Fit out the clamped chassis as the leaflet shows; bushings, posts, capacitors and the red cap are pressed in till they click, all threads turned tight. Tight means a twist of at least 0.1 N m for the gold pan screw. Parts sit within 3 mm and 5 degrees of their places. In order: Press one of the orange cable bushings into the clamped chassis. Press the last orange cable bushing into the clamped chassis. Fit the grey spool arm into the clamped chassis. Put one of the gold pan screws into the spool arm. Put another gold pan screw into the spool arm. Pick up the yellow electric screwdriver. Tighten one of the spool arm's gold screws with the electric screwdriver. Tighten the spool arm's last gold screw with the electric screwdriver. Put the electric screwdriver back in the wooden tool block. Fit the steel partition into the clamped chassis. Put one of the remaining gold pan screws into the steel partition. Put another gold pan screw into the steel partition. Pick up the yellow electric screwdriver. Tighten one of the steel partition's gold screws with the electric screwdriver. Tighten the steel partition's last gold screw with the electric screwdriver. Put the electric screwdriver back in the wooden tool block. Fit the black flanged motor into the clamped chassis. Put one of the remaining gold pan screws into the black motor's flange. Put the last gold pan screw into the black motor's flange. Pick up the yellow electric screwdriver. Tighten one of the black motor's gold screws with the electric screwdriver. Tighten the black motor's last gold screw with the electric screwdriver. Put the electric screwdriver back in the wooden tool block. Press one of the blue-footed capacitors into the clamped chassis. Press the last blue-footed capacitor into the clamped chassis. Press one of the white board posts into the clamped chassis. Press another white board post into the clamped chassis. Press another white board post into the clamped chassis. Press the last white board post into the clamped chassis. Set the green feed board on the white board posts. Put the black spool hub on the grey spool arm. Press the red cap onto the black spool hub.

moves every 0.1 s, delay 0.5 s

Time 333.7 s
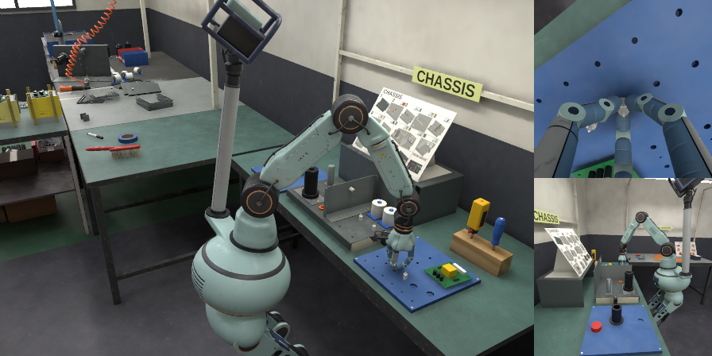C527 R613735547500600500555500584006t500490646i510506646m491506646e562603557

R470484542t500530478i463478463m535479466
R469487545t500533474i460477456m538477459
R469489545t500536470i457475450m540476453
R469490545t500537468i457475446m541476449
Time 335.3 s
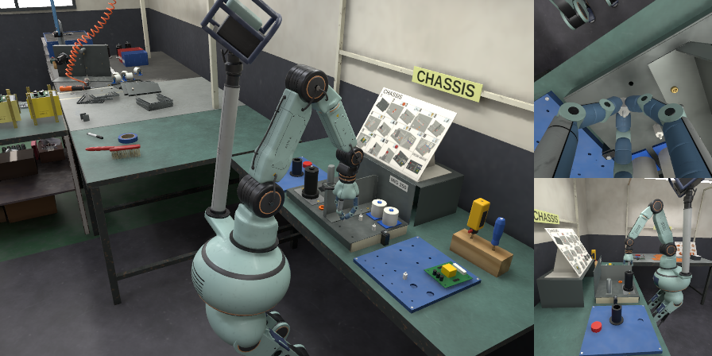C527 R574722605500600499554501584005t500491645i509506646m491506646e533588578

Rm533480468
hold
R500501500
R501501500
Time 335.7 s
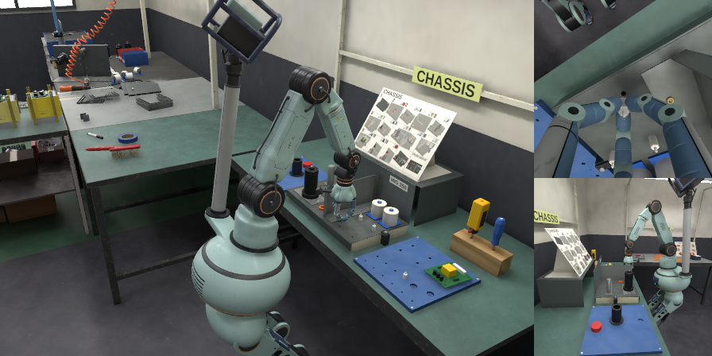C527 R574724605499600500554500584005t500490645i509506646m491506646e535589578

hold
hold
hold
R499502500501500500500
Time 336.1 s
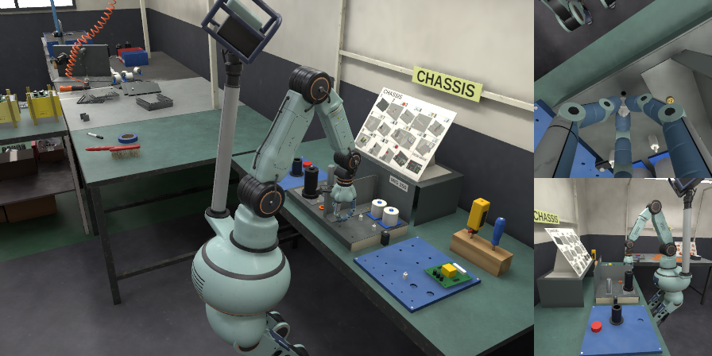C527 R574724605499600500554500584006t500490646i509506646m490505646e535589578

R499504500502500499500
R499505499502501499500
R499505499502501500500
R500504500
hold
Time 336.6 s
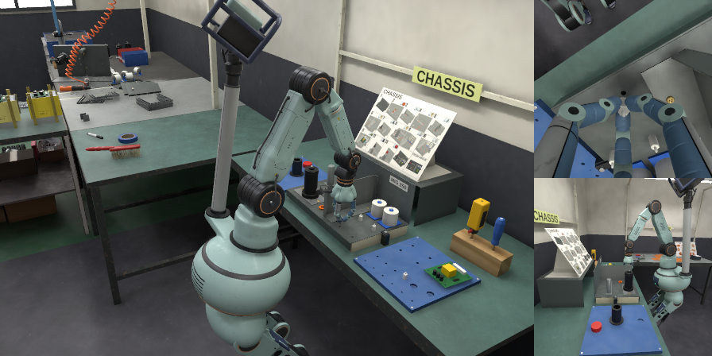C527 R574725605499600501554500584006t500490646i509506646m490505646e535589579

R500501501
hold
hold
hold
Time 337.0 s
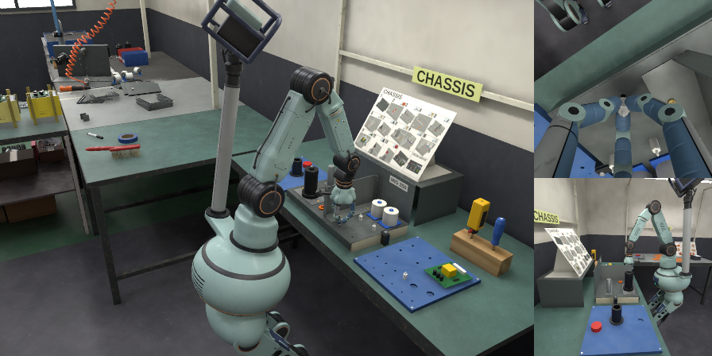C527 R574727605500600503555497584006t500490646i509506646m490505646e536589579

R500501499500499500500
R500502499
R500504500
R500506500
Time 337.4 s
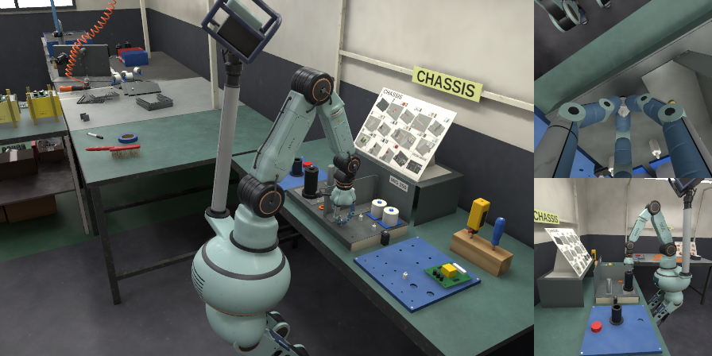C527 R573727605500600503555497584006t500490646i509506646m490505646e536589579

R500508500
R501510500
R500511500t501529479i463478463m535479466
R500513500t500533474i460477457m538478460
R501515500t500536470i458476451m540477454
